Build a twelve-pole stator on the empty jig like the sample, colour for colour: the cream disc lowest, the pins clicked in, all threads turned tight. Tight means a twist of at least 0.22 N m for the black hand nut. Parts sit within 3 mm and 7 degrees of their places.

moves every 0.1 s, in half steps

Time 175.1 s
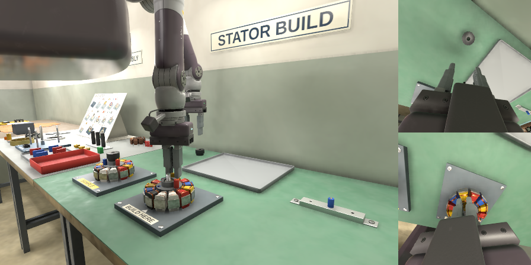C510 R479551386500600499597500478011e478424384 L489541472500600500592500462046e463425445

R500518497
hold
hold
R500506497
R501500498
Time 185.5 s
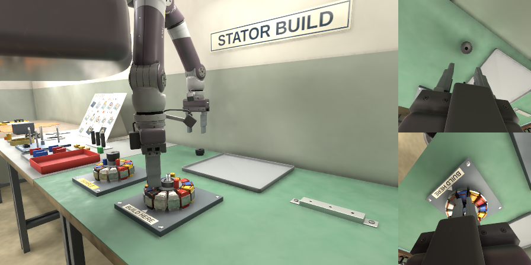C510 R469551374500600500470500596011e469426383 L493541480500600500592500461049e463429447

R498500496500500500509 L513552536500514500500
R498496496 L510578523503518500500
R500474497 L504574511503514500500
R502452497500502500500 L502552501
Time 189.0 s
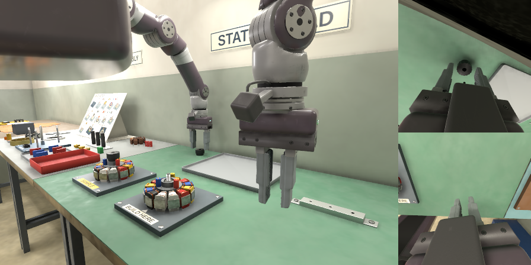C510 R523539326500600501587500451020e529413328 L495559486500600500587500451052e463451450

L498510499
L498510499
L498508499
L497508498
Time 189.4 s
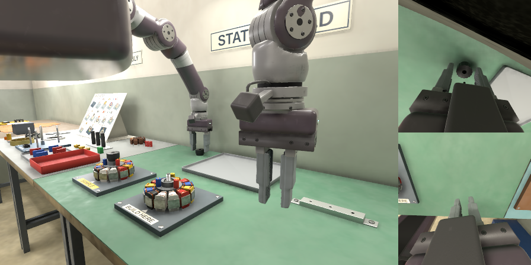C510 R523539326500600500587500451020e529413328 L495561486500600500587500451052e463453449

L498508496
hold
hold
hold
hold
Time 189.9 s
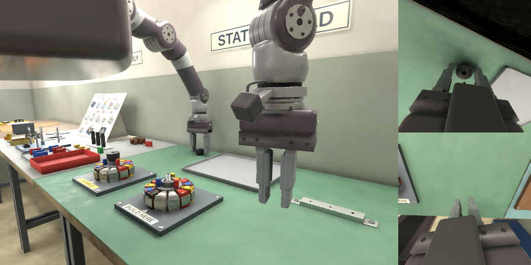C510 R523539326500600500587500451020e529413328 L495562485500600500587500451052e463454449

L498498499500500500474
hold
hold
hold
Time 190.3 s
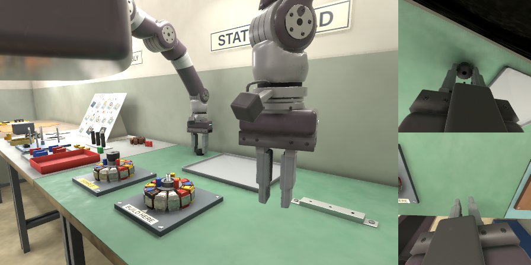C510 R523539326500600500587500451020e529413328 L495562485499600500587500451036e463455449

L498484496500496500500
L497454490500484500500
L496430476501464498500
L492418453500436500500
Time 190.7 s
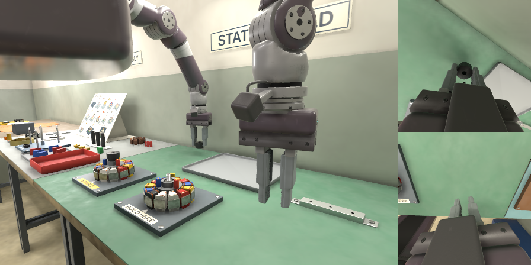C510 R523539326500600500587500451020e529413328 L495552482500600501595500468036e464444449

L485426425499414502500
L483442402499404502500
L480462390500404500500
L479476384500406500500
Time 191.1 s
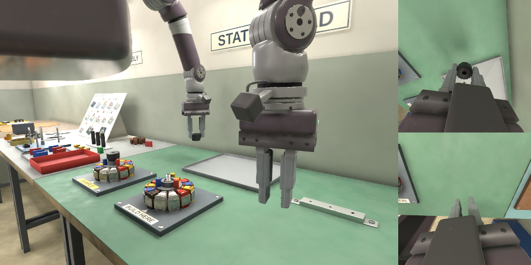C510 R523539326500600500587500451020e529413328 L491542462500600501594499535036e466424441

L480488383499408502500
L480494380497408500500
L479498379498420499500
L478498376500442500500
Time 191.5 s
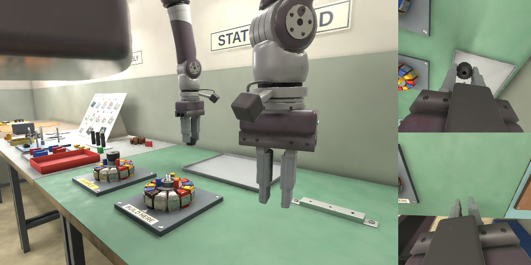C510 R523539326500600500587500451020e529413328 L487541437500600501556499583036e470417428

L476498372
L476500372497508500500
Re502500501 L476500372497530500500e516494408
L477500377500534500500
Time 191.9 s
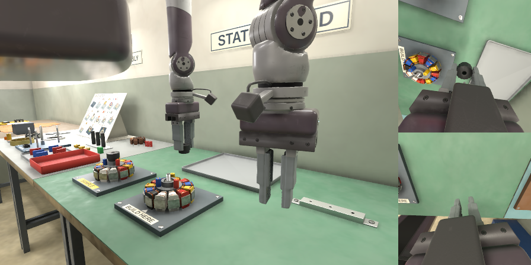C510 R523540326500600500587500451020e529413328 L483541410500600500562500578036e474414410

L474500381
L475500386500490500500
L483500392499468502500
L484500404497460500500
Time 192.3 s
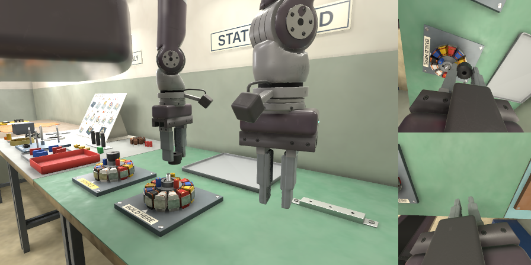C510 R523539326500600501587500451020e529413328 L479541386499600501554500584036e475414388

L485502419498468499500
L491504444498488499500
L496504466
hold
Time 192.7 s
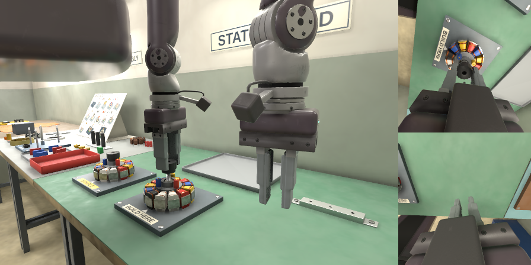C510 R523539326500600501587500451020e529413328 L477542375500600500546500589036e470415377

L497498498499502502500
hold
L497498500
hold
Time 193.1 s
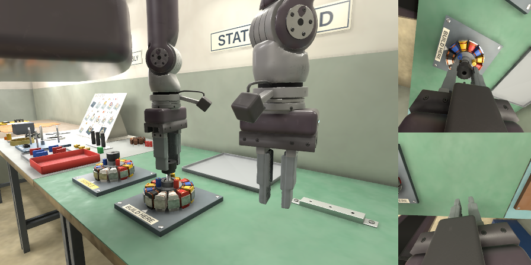C510 R523539326500600501587500451020e529413328 L477542375499600500547500588036e469415377

hold
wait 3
L496500502
hold
L498498503
